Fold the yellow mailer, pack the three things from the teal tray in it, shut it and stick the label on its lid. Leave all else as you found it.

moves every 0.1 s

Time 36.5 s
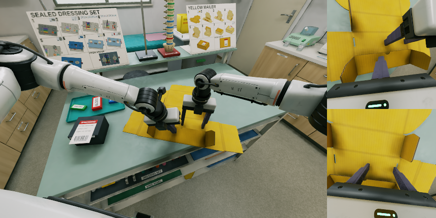C546 R536625341500600501598500479090e583540285 L513620330538590521592466482000e418532312

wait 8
L500510498
L500507495
L498499488
L496490478
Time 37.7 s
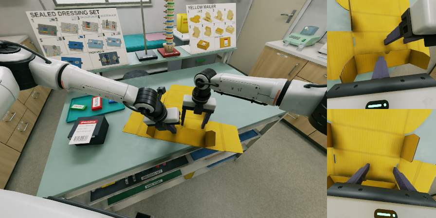C546 R536625341500600501598500479090e583540285 L512619327538590521592466482000e417531312

L493486473e492488496
L488488471e488488494
L480497472
L474504475
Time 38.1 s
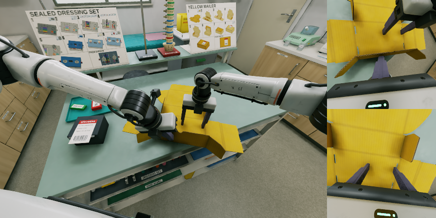C546 R536624341500600501598500479090e583539285 L506613315537591520592466482000e411527309

L469510481496501501500
L464514486493503503500
L462515493489504504500
L464514498485505505500
